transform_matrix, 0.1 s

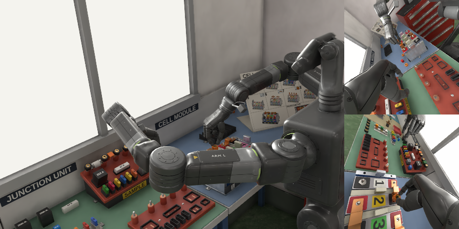R 443 32 994, -1 0 -100, 54 84 -1, 1, tips 15 35 124, 16 58 126, 6 44 75, -10 41 66, -22 39 59. L 487 333 1055, 0 0 -100, -1 100 0, 24, tips 15 -19 124, 15 -74 126, 6 -43 74, -10 -40 66, -22 -39 59. Base. Camera -412 1020 1724, 68 -61 -41, -69 -72 -8
right matrix: -0.841 0.540 -0.013 0.443 0.540 0.841 0.000 0.032 0.011 -0.008 -1.000 0.994; gripper: 0.001; thumb: 0.015 0.035 0.124; index: 0.016 0.058 0.126; middle: 0.006 0.044 0.075; ring: -0.010 0.041 0.066; little: -0.022 0.039 0.059
left matrix: -1.000 -0.006 -0.002 0.487 -0.006 1.000 0.002 0.333 0.002 0.002 -1.000 1.055; gripper: 0.024; thumb: 0.015 -0.019 0.124; index: 0.015 -0.074 0.126; middle: 0.006 -0.043 0.074; ring: -0.010 -0.040 0.066; little: -0.022 -0.039 0.059
base: 0.000 0.000 0.000

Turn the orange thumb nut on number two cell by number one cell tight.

right matrix: -0.976 0.219 -0.015 0.443 0.219 0.976 0.001 0.032 0.015 -0.002 -1.000 0.994; gripper: 0.002; thumb: 0.015 0.034 0.124; index: 0.016 0.058 0.125; middle: 0.006 0.044 0.074
left matrix: -1.000 -0.006 -0.002 0.487 -0.006 1.000 0.002 0.332 0.002 0.002 -1.000 1.055; gripper: 0.025; thumb: 0.015 -0.018 0.125; middle: 0.006 -0.043 0.073; little: -0.021 -0.039 0.059
